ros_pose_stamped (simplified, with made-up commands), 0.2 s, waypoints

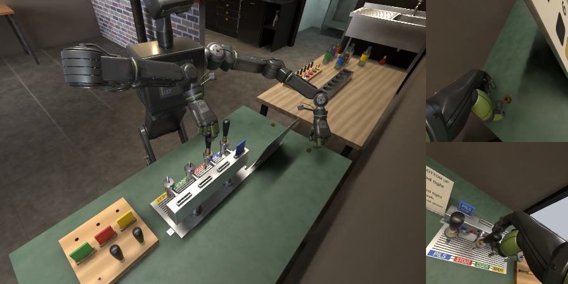R 374 -9 1068, -1 1 -100, 99 10 -1, 21, tips 14 31 124, 24 67 126, 6 66 125, -10 40 62, -21 40 56. L 501 542 851, 1 -1 -100, -88 47 -1, 19, tips 17 -24 107, 17 -70 108, 6 -44 74, -10 -40 66, -21 -39 60. Base. Camera 878 -324 1590, -60 41 -69, 53 85 3
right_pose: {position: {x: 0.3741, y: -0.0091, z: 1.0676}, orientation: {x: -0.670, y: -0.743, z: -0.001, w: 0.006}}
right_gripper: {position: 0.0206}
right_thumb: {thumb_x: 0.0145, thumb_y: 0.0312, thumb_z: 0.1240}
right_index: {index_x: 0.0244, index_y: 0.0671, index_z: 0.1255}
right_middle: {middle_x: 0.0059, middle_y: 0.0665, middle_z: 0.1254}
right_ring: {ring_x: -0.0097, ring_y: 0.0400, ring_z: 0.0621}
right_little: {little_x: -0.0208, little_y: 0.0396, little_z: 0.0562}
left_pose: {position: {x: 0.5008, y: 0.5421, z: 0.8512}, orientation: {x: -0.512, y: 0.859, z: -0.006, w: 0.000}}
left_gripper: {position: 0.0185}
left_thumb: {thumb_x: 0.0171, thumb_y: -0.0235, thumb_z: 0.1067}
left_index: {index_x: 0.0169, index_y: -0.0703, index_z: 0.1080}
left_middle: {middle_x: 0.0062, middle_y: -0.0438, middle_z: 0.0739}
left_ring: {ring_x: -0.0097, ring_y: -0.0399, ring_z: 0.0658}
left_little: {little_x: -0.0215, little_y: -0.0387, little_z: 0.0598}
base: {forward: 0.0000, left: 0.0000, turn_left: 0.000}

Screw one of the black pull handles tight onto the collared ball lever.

right_pose: {position: {x: 0.3743, y: -0.0080, z: 1.0667}, orientation: {x: -0.824, y: -0.566, z: 0.000, w: 0.001}}
right_gripper: {position: 0.0055}
right_thumb: {thumb_x: 0.0173, thumb_y: 0.0469, thumb_z: 0.1191}
right_index: {index_x: 0.0229, index_y: 0.0582, index_z: 0.1235}
right_middle: {middle_x: 0.0057, middle_y: 0.0565, middle_z: 0.1223}
right_ring: {ring_x: -0.0097, ring_y: 0.0399, ring_z: 0.0591}
right_little: {little_x: -0.0208, little_y: 0.0396, little_z: 0.0542}
left_pose: {position: {x: 0.5006, y: 0.5435, z: 0.8504}, orientation: {x: -0.513, y: 0.859, z: -0.007, w: 0.000}}
left_gripper: {position: 0.0186}
left_thumb: {thumb_x: 0.0171, thumb_y: -0.0233, thumb_z: 0.1067}
left_index: {index_x: 0.0175, index_y: -0.0695, index_z: 0.1082}
left_middle: {middle_x: 0.0062, middle_y: -0.0438, middle_z: 0.0740}
left_ring: {ring_x: -0.0097, ring_y: -0.0401, ring_z: 0.0656}
left_little: {little_x: -0.0213, little_y: -0.0386, little_z: 0.0598}
